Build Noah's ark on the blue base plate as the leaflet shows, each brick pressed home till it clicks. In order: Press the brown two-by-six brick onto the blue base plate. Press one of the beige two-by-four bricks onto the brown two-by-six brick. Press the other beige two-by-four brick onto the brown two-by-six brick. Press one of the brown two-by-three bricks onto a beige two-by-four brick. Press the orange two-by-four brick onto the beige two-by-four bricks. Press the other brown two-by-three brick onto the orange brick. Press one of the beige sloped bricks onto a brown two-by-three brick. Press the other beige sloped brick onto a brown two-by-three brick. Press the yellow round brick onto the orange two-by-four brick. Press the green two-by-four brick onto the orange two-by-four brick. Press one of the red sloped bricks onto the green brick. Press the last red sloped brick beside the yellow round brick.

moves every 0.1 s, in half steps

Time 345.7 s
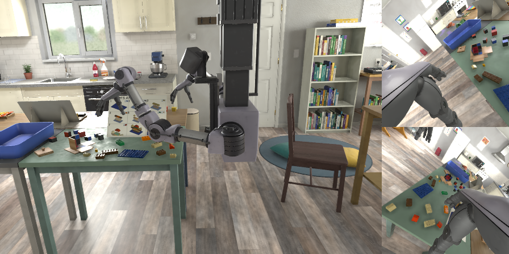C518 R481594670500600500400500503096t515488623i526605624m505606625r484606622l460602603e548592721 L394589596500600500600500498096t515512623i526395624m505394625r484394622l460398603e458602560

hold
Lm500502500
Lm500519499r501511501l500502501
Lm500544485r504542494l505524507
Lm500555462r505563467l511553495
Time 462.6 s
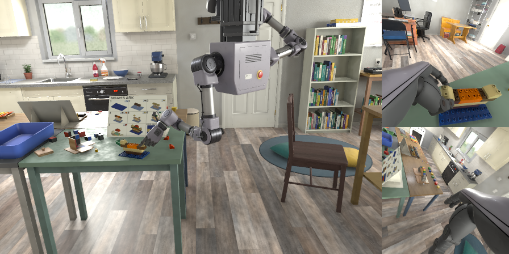C518 R588524739500600500438500578096t515488623i526605624m505606625r484606622l460602603e670521721 L424646630436573524522488597014t516474624i522434625m505455563r488457556l472460551e519620589

L502508500
L502502498
L502500498
hold
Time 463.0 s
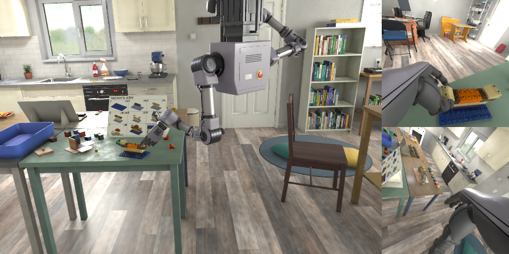C518 R588524739500600500438500578096t515488623i526605624m505606625r484606622l460602603e670521720 L424646630437574524522488597014t515474624i522434625m505455563r488457556l472460551e518620589

hold
Lt502481495i498519494
L500500500t501494499i500507499
L500498500t500501500i500499500
L500496500
L500492500
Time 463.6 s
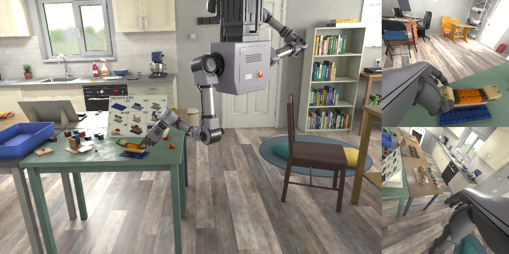C518 R588524739500600500438500578096t515488623i526605624m505606625r484606622l460602603e670521720 L424645630437574524522488597017t514476624i522432626m505455563r488457556l472460551e518620589

L498486500t501500500i500499500
L494478501500502500500t500503500i500498500
L485474504500506500500t501505500i501495500m500501503r500501503l500501502
L468474507500510500500m500501507r500502506l500501504
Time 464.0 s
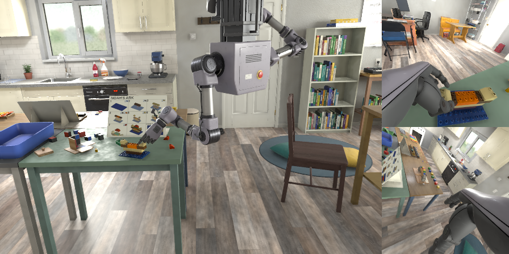C518 R588524739500600500438500578096t515488623i526605624m505606625r484606622l460602603e670521720 L422641630438574525524488596020t515478624i523430626m505456564r488457556l472460552e516620589

L447476511500516500500t500502500m500502507r500503507l500501504
L426480518500522498500m500500506r500502506l500501505
L410488519500528498500m500500505r500501504
L403494522500530498500r500500503l500501503
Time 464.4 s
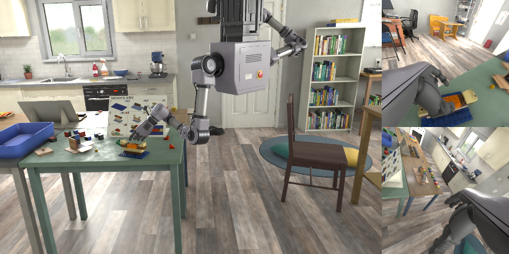C518 R588524739500600500438500578096t515488623i526605624m505606625r484606622l460602603e670521720 L408637634443575534538487591023t515481624i523427626m505457572r489460564l473461557e500619585

L397500521499532496500l500501502
L397504523499532496500
L397510523500532498500
L401516524500530498500
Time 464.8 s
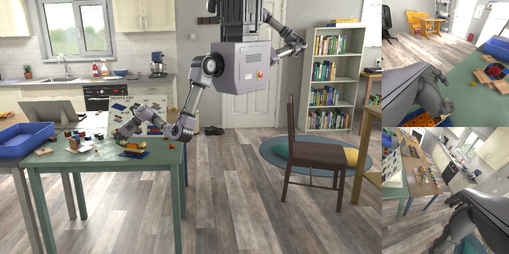C518 R588524739500600500438500578096t515488623i526605624m505606625r484606622l460602603e670521720 L386638640454576546558487580023t515481624i523427626m505457574r489460566l473462559e481613581

L401518522500530498500
L399522524500532498500
L401528524500532498500
L407532523498528498500
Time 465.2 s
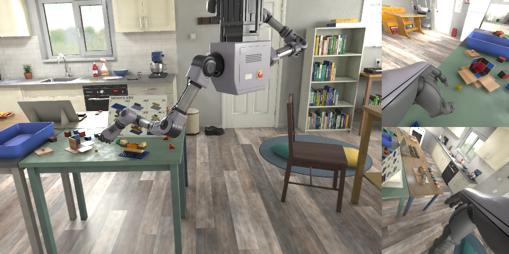C518 R588524739500600500438500578096t515488623i526605624m505606625r484606622l460602603e670521720 L365643645468577555575485565023t515481624i523427626m505457574r489460566l473462559e467607587

L411534522498526498500
L424536520500524500500
L443532515500518500500
L466528509498510500500
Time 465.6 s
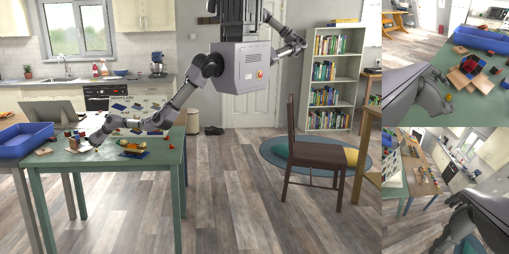C518 R588524739500600500438500578096t515488623i526605624m505606625r484606622l460602603e670521720 L349650649479577560585484551023t515480624i523427626m505457574r489460566l473462559e457601601

L481520507498506500500
L495514503
hold
hold
